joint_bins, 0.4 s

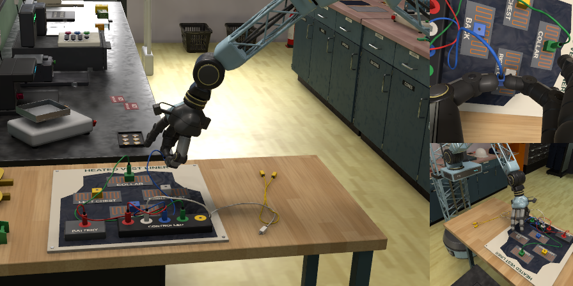R joints -1 50 -12 83 12 26 67, 938 -111 989, 37 -9 -92, 11 -98 15, 6, tips 0 -16 157, 30 94 176, 0 13 159, -30 95 176. Torso joints 592. Base. Camera 1180 1562 1701, -20 -91 -36, -98 20 4

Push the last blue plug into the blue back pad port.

150 138 173 141 141 25 131 0 128 129 128 128 128 128 128 127 128 128 128 128 127 128 128 128
